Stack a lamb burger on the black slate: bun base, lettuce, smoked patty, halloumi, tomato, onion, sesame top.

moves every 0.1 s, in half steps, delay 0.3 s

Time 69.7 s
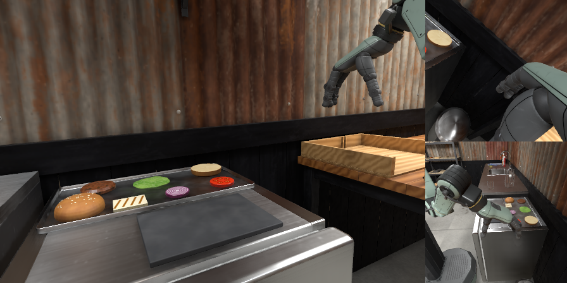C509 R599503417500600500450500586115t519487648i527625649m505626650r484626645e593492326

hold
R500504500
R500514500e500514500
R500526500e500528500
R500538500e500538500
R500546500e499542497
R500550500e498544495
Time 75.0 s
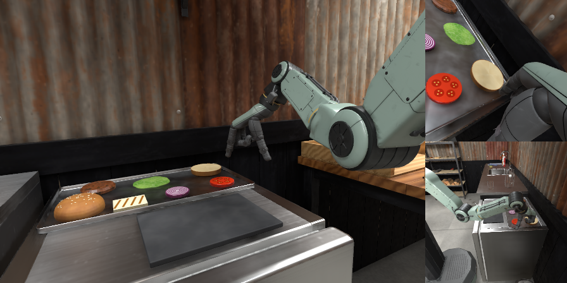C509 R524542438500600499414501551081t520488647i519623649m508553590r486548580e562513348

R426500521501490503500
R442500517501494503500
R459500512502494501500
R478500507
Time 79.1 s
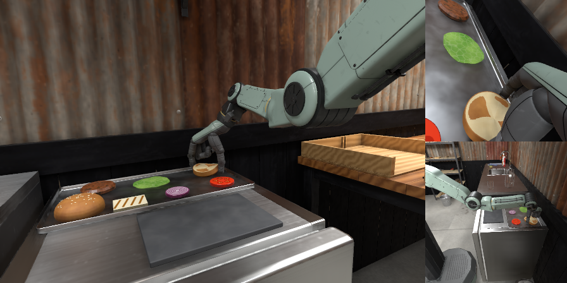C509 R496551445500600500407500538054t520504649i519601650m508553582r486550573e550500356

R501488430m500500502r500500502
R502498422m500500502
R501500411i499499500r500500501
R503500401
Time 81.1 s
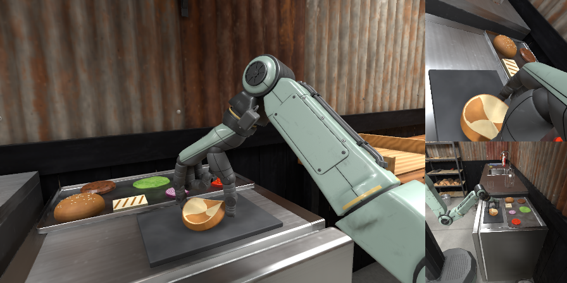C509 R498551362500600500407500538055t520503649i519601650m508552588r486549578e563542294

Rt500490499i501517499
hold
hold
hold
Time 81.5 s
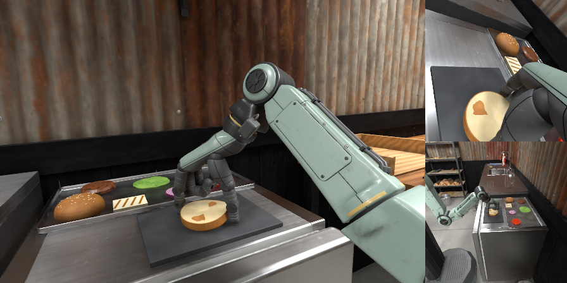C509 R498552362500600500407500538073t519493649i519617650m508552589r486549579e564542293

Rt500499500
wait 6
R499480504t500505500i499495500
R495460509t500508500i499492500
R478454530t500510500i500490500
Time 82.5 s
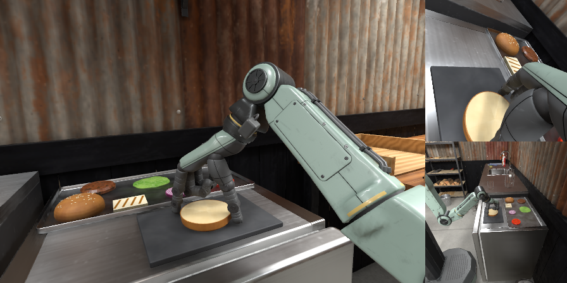C509 R498552362500600500407500538078t519490648i520621649m508552590r486549580e564542293

R463462554500502500500t500510500i500490500
R451478574t500510500i500490500
R444490582500504500500t500510499i500490496
R443496583t500510495i500490491
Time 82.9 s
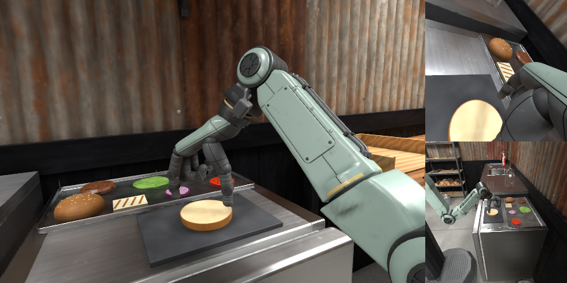C509 R494543369500600500408500538061t520501649i519609650m508552590r486549580e558539303

R443498583502504501500t501511487i502490486
R443498583502506501500t502511482i501496492
R443498585501506503500t501505489i501497492
R443498583501504503500t501503492i500499497
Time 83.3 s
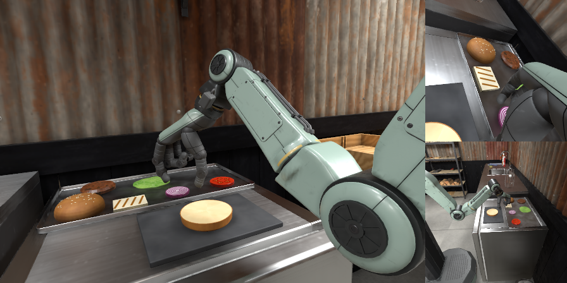C509 R481542387501600499409501540039t520516643i520594640m508552590r486549580e548531318

R443498583504504501500t500501497i501497495
R443498583504506501500
R444498582t501500499
R452498572504504501500t501500500i500500499
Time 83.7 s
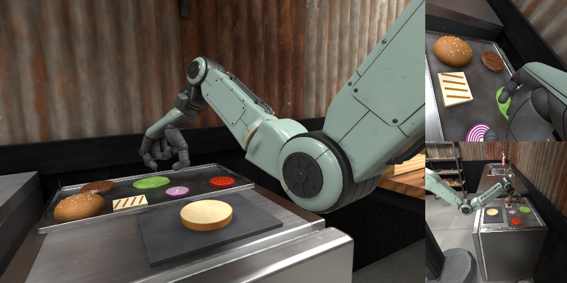C509 R469541406501600499410501544030t522522629i521591633m508552590r486549580e539520332

R458498561
R467498548t499500500
R477500534501502503500
R489502517
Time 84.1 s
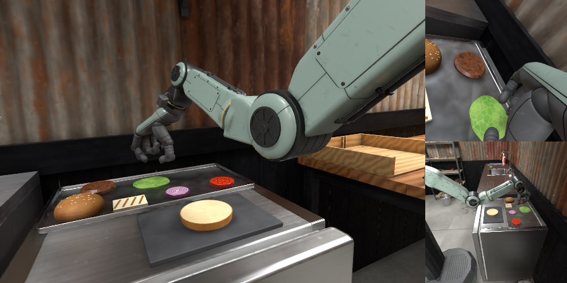C509 R458541422501600499411501546029t522523629i522590630m508552590r486549580e531506343

R498500506
hold
R500500500
R500504500
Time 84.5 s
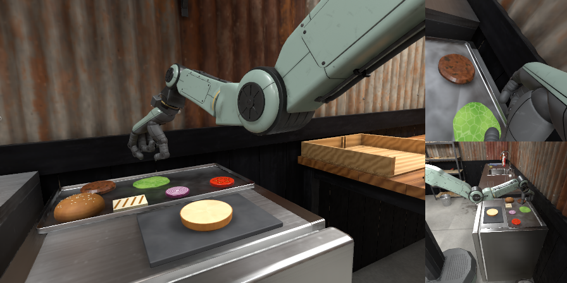C509 R455541427500600499412501547029t522523628i522590630m508552590r486549580e529500346

R500520500
R501540498
R499554497
R498558499
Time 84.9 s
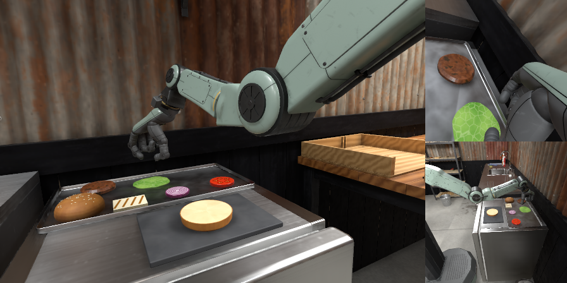C509 R454543427500600500412500547029t522523628i522590630m508552590r486549580e529501346

R500552500
R502544501
R502532501
R501522498
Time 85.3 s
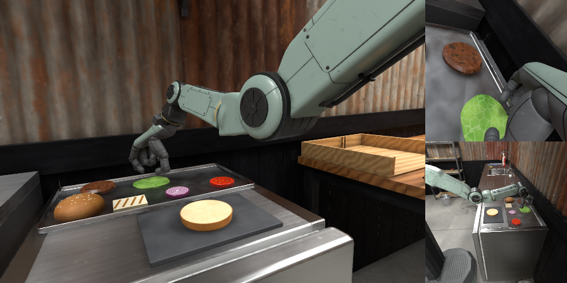C509 R454555427500600499412500547029t522523628i522590630m508552590r486549580e530503345

hold
R501506498
hold
hold
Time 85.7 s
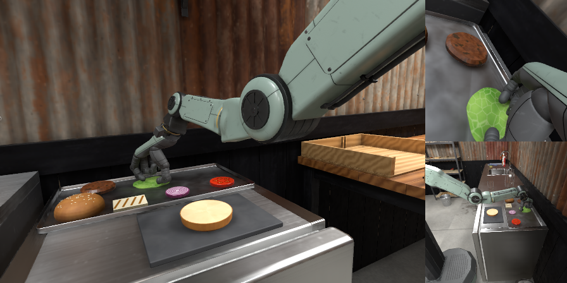C509 R454559427500600500412500547029t522523628i522590630m508552590r486549580e530503345

Ri500501501
Rt501501500i500499501
Rt501505500i501496501
hold
Rt500504500i500495500
Rt500503500i500496500
Rt500503500i500496500
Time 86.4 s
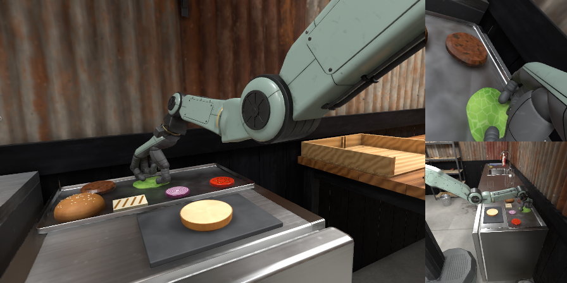C509 R454559427499600500412499547024t522526628i523587630m508552590r486549580e530503345

Ri500496501
Rt500503500i500496501
Ri500496501
Rt500503501i500496501
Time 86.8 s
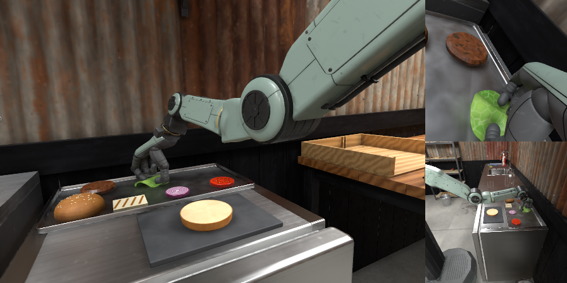C509 R454559427499600500412500547018t522530628i523582630m508552590r486549580e530503345

Rt500503500i501496500
Rt500503500i501496501
Rt500503500i501496501
Rt500503500i500496501
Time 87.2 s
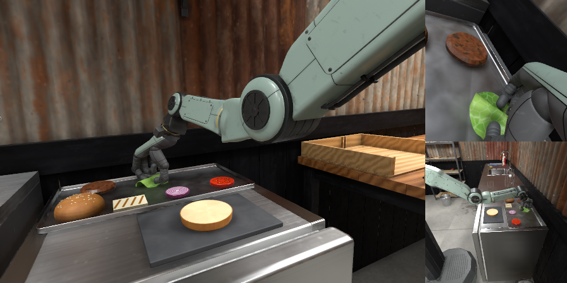C509 R454559427499600500412500547013t522533629i523577630m508552590r486549580e530503345

Rt500503500i500496500
Rt500503500i500496500
Rt500503500i500496500
Rt500503500i500497501
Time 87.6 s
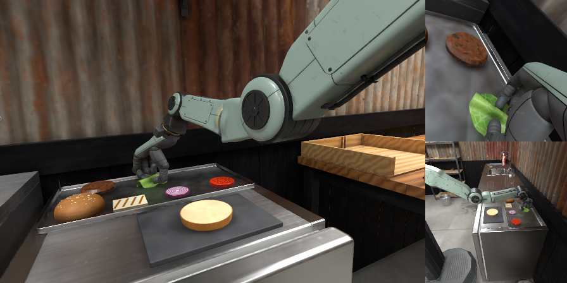C509 R454559427499600500412500547007t523537629i524572630m508552590r486549580e530503345

Rt500503500
Rt500504500
Rt500504500
Rt500501500i500499500
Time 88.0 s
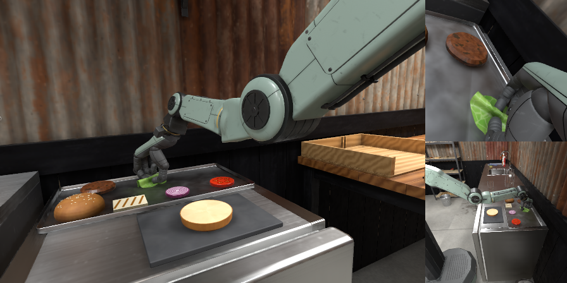C509 R454559427500600500412500547001t523540628i525568630m508552590r486549580e530503345

Rt500502499i501496499m500500498r500500498
Rt500504498i501494498m500499496r500500496
Rt500505498
R500500500i500496499m500500496r500500496
R500496500t500503499i500498499m500500496r500500497
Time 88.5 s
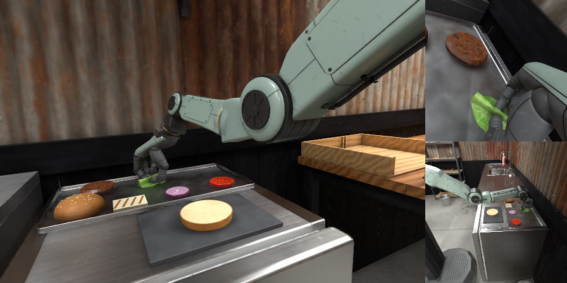C509 R454559427500600500412500547000t523543628i525566629m508552588r486549579e530503345

R500488500t500502500i500498500m500500496r500500497
R501476498t500501500i500499500m500500496r500501497
R501464498m500501498
R500454500i500499500m500501500r500501500
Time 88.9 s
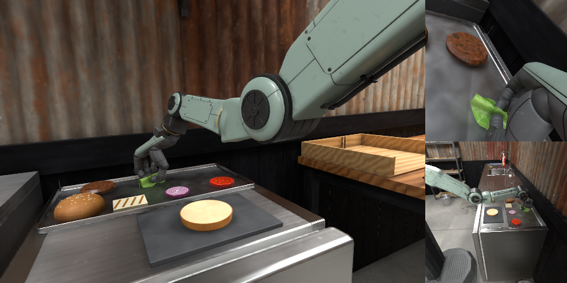C509 R454559427500600500412500547000t523545628i525564629m508552583r486549574e530503345

R499444502m500500502r500500502
R499440502m500500503r500499503
R500448500t500501500m500500504r500499503
R501460498r500500503
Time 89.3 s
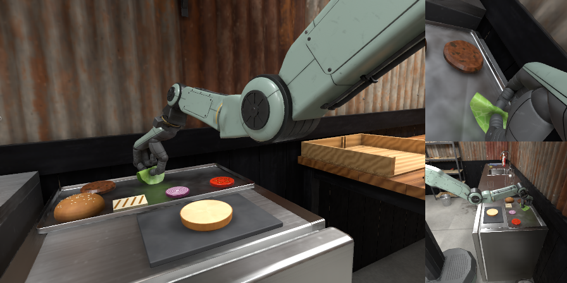C509 R454550426500600500412500547000t522544628i525564630m508553581r486550572e530503345

R500478500m500500503
Rr500500502
R500500500
Rm500500501
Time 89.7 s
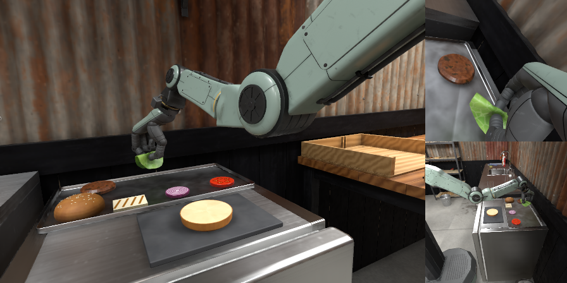C509 R455540427500600500412500547000t522544628i525564630m508552585r486549576e529501346

Rr500500501
R501500496t500501500i500499500
R511500483m499500501
R523500468
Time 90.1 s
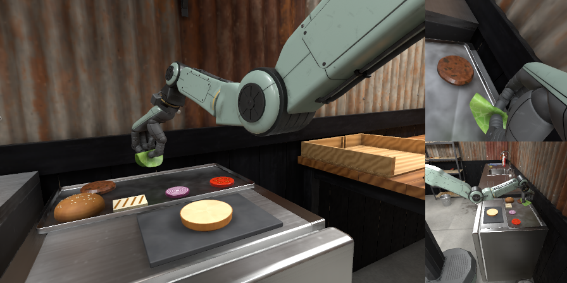C509 R454539427500600500412500547000t522544629i525564630m508552587r486549577e529501346

R536500449
R543500435
R551502425
R556502418
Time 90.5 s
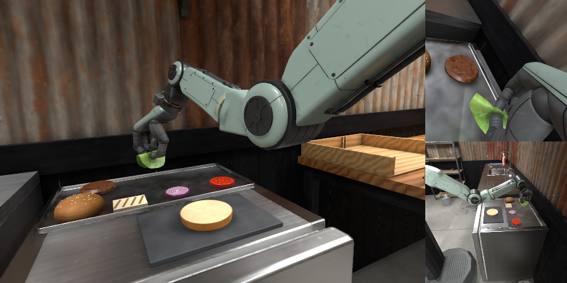C509 R459539420500600500412500547000t522544629i525564631m508552587r486549578e532509341

R559500415
R560500414
R561502412
R560502409
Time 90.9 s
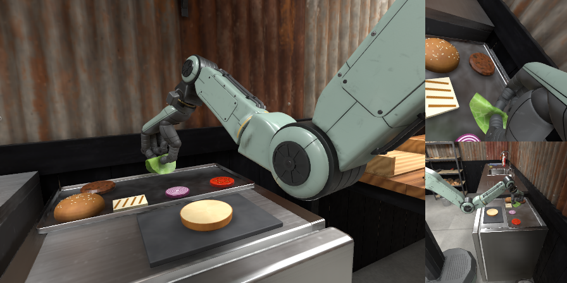C509 R471539402499600501412499547000t522544629i525564631m508552587r486549578e541523328

R559502411
R561502412
R559502415
R556504418
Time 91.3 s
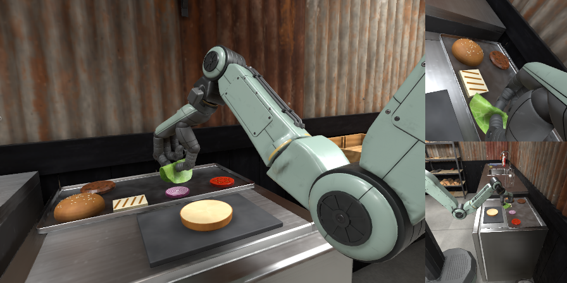C509 R484539383499600501412499547000t522544629i525564631m508552587r486549578e550534314

R546518434
R533536451
R519546471
R509546488
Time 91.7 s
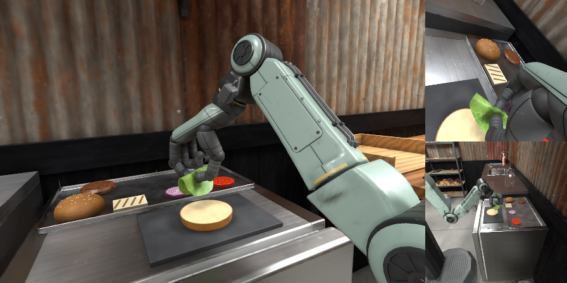C509 R496541365499600501412499547000t522544629i525564631m508552587r486549578e559540299

R503538499
R500528500
R500516500t500496500i499505500m500500501r500500501
Rt500487501i498516501m500500502
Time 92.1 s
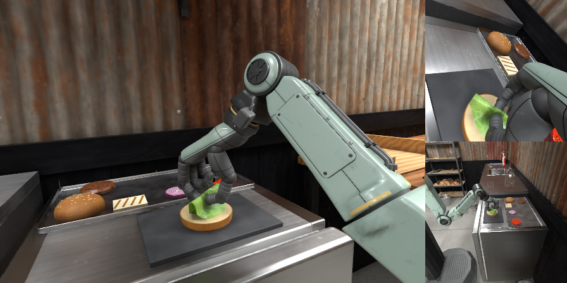C509 R499550361500600500412500547000t522544629i525564631m508552587r486549578e564542291

Rt499480500i497523500r500499502
Rt500484499i498521499
Rt500490499i499515498r500500501
Ri499505500
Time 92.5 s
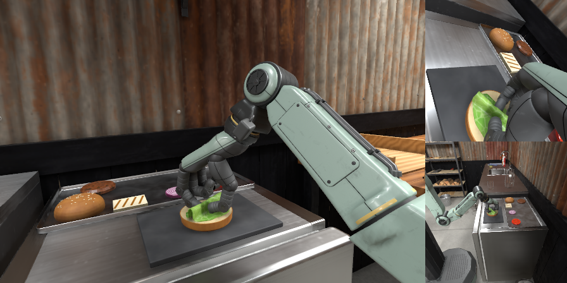C509 R499552361500600500412500547014t522532629i523579631m508552589r486549579e565542290

Ri500500501
hold
hold
R500496500t500500501
R497478501t497496507i498503506
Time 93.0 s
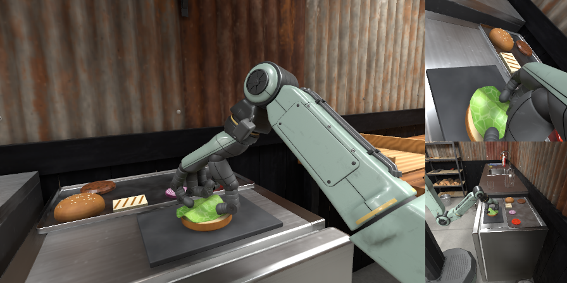C509 R499552361500600500412500547030t522522628i522591631m508552589r486549580e565542290

R492460505t496493513i498505511
R467454520t498491516i498509516
R441458538t500491512i500506512
R422474550t503492507i500509507
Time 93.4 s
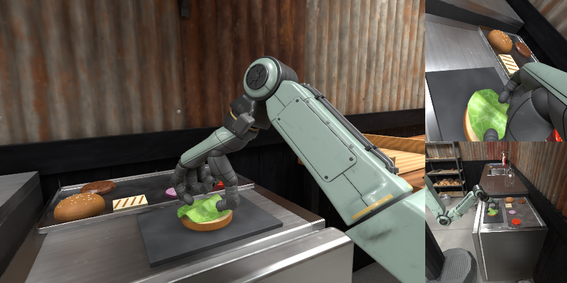C509 R498548362500600500412500547035t520519636i520594637m508552589r486549580e563542293

R413492555500502500500t502489503i500510502
R413498555t501490501i500512501
R413498555502502501500t500488500i500511500
R411498556t498492500i500507500
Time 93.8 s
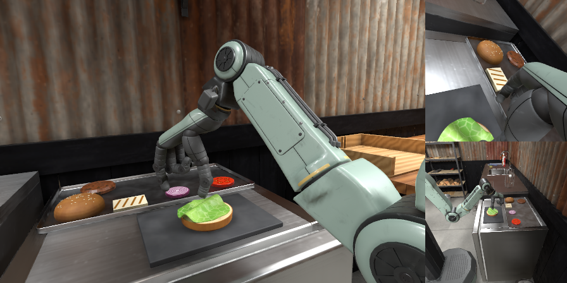C509 R482542372500600499412501547054t521506649i520607650m508552589r486549580e551536307

R411500556501502503500
R411500556501504503500
R411498556
R413498557504502501500
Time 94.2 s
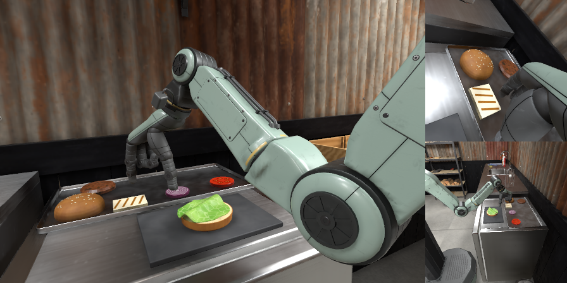C509 R463541384501600499412501548071t520495649i520618650m508552589r486549580e538528318

R413500557
R418500553503502503500
R424500549
R432500545503502503500
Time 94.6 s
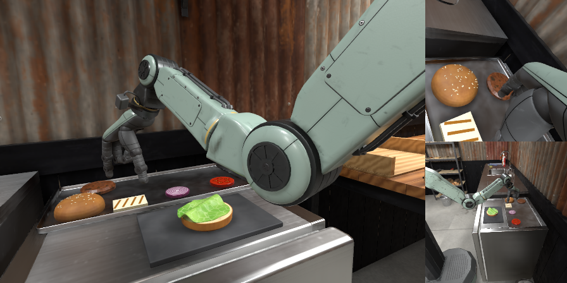C509 R443541397501600499413502550071t519495649i520618650m508552589r486549580e525515328

R438498541
R447500534
R458500527502502501500
R471502521
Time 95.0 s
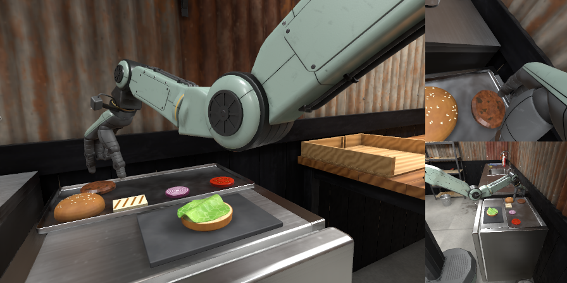C509 R427541407501600499414501550071t519495649i520618650m508552589r486549580e515499336

R485502511
hold
hold
hold
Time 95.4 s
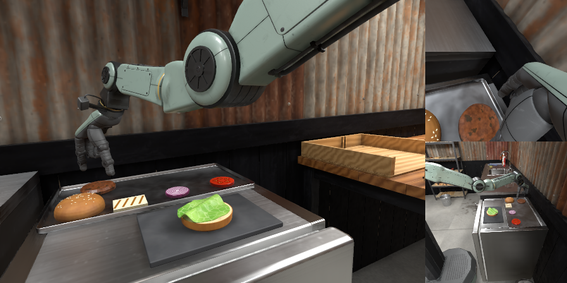C509 R420541412501600499414501551071t519495649i520618650m508552589r486549580e509488340

hold
R500520500
R503542499
R503550499
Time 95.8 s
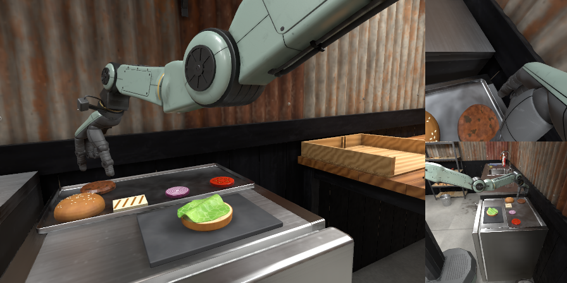C509 R420541412500600500414500551071t519495649i520618650m508552589r486549580e510489340

R500546500
R500536500
R500524500
R500512500
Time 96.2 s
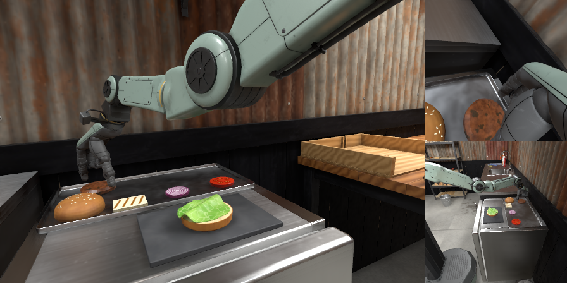C509 R421551411501600500414501551071t519495649i520618650m508552589r486549580e510489340

hold
hold
Ri500499500
Rt500503500i500495500
